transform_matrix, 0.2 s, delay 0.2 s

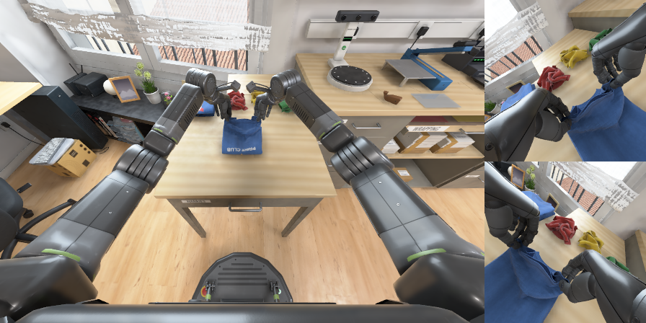R 684 -68 861, -11 15 -98, 98 18 -8, 0, tips 16 44 122, 21 57 125, 4 55 124, -12 53 122, -27 55 109. L 684 63 863, -11 -15 -98, -98 18 8, 0, tips 16 -43 122, 20 -59 125, 4 -58 124, -12 -55 122, -28 -57 109. Base. Head 0 49. Camera 114 0 1324, 59 0 -81, 0 -100 0
right matrix: -0.165 0.980 -0.109 0.684 0.971 0.180 0.155 -0.068 0.172 -0.081 -0.982 0.861; gripper: 0.000; thumb: 0.016 0.044 0.122; index: 0.021 0.057 0.125; middle: 0.004 0.055 0.124; ring: -0.012 0.053 0.122; little: -0.027 0.055 0.109
left matrix: -0.163 -0.980 -0.113 0.684 -0.972 0.179 -0.150 0.063 0.167 0.085 -0.982 0.863; gripper: 0.000; thumb: 0.016 -0.043 0.122; index: 0.020 -0.059 0.125; middle: 0.004 -0.058 0.124; ring: -0.012 -0.055 0.122; little: -0.028 -0.057 0.109
base: 0.000 0.000 0.000
head: 0.001 0.850

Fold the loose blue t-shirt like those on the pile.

right matrix: -0.155 0.980 -0.124 0.687 0.973 0.173 0.154 -0.069 0.173 -0.097 -0.980 0.838; thumb: 0.017 0.053 0.118; index: 0.020 0.050 0.123; middle: 0.004 0.053 0.123
left matrix: -0.153 -0.980 -0.128 0.687 -0.973 0.172 -0.152 0.062 0.171 0.102 -0.980 0.840; thumb: 0.017 -0.052 0.119; index: 0.020 -0.050 0.122; middle: 0.004 -0.056 0.123; ring: -0.012 -0.056 0.122
